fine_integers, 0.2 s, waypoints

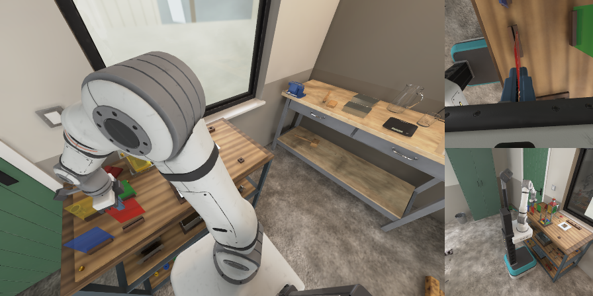R 395 282 181, 1 0 -100, 100 -8 1, 2. Base. Camera -8 106 707, 60 -39 -70, -55 -83 0
39491,28222,18128,23040,21331,90,237,0,0,0

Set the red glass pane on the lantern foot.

40518,24813,20945,25483,18329,75,44,-18,-5,-5
